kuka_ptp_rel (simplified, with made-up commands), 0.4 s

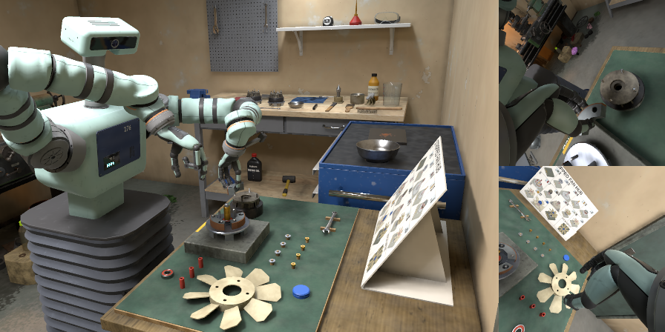R joints 148 76 -120 132 -114 70 -115, 428 -167 275, 0 0 -100, 100 0 0, 31, tips 12 9 104, 13 69 105, 5 37 62. L joints 84 46 -65 106 158 -135 -69, 401 117 135, 23 -7 -97, 92 -32 24, 16, tips 13 -25 104, 20 -54 105, 4 -54 105. Torso joints 245. Base. Camera 885 -912 583, -37 87 -32, 93 37 -4

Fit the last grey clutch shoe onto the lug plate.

R: PTP_REL {A1 -0.07, A2 -0.03, A3 -0.02, A4 0.01, A5 -0.05, A6 -0.05, A7 0.07}
R: GRIP(30.8)
L: PTP_REL {A1 7.19, A2 -5.13, A3 -6.71, A4 -3.64, A5 0.91, A6 -0.39, A7 -13.12}
L: GRIP(1.3)
